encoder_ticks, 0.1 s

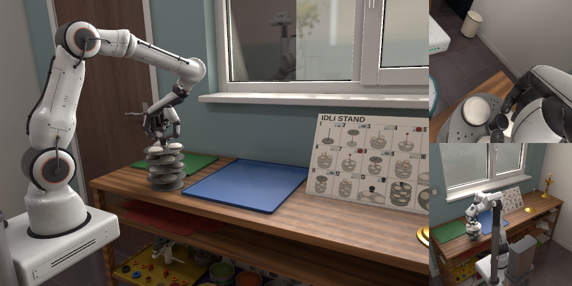R joints 14 16 95 -5 110 -164, 515 -8 1008, 0 0 -100, -31 95 0, 17, tips 24 39 155, 24 94 156, 9 62 105, -14 57 94, -30 56 84. Torso joints 461. Base. Camera -398 -873 1312, 80 55 -25, 55 -83 -6
2208,2229,3131,1991,3304,188,17,24,39,155,24,94,156,9,62,105,-14,57,94,-30,56,84,461,0,0,2048

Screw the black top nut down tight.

2208,2229,3131,1991,3304,188,12,24,44,155,25,89,156,8,62,105,-14,57,94,-30,55,84,461,0,0,2048
